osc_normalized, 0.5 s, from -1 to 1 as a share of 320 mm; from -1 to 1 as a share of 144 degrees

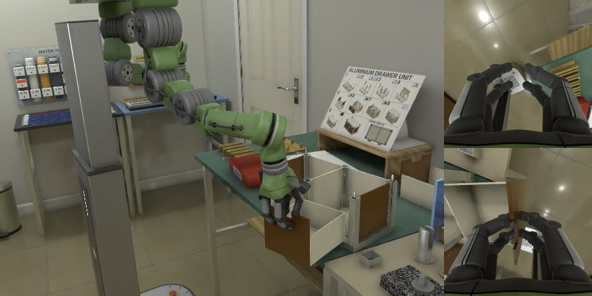R 191 -662 130, 21 5 -98, -95 -24 -22, 0, tips 18 -8 146, 18 7 145, -18 7 145, -18 -8 146. L 408 443 236, 0 1 -100, 84 -54 0, 18, tips 18 17 146, 18 -17 146, -18 -17 146, -18 17 147. Base. Camera -365 -1403 621, 44 84 -30, 87 -48 -6

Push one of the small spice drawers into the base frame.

[0.056, -0.010, -0.003, -0.001, -0.001, -0.007, 1.00, 0.000, 0.000, 0.000, 0.000, 0.000, 0.000, 0.000, 0.000, 0.000, 0.000, 0.000, 0.000, 0.000, 0.000, 0.000, 0.000, 0.000, 0.000, 0.71, 0.000, 0.000, 0.000, 0.000, 0.000, 0.000, 0.000, 0.000, 0.000, 0.000, 0.000, 0.000, 0.000, 0.000, 0.000]
